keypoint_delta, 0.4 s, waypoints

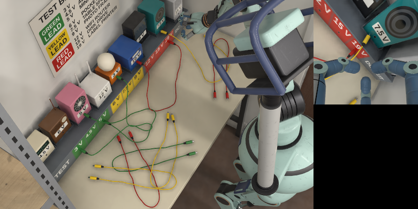R 19 1390 1267, -63 67 39, 28 -27 92, 22, tips 0 -19 133, 16 9 132, -17 10 133. Base. Camera 1541, -6 84 53, 100 7 0

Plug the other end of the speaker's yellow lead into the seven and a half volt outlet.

R588527515537524510537526500t500500501i500500500m500500501 B500500500
